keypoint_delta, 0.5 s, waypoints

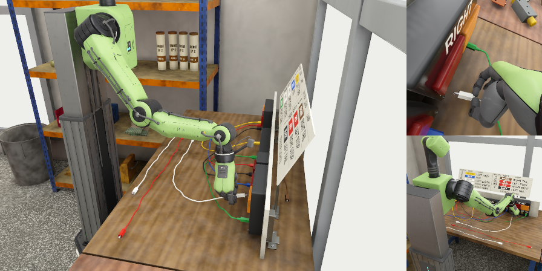R 105 662 893, 30 91 30, -30 39 -87, 0, tips 16 40 106, 21 55 108, 7 45 63, -10 43 56. Base. Camera 697, 0 44 90, 100 0 0

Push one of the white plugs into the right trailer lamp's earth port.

R491500504499500498499500498t502506497i499494497m500500500r500499501 B500500500
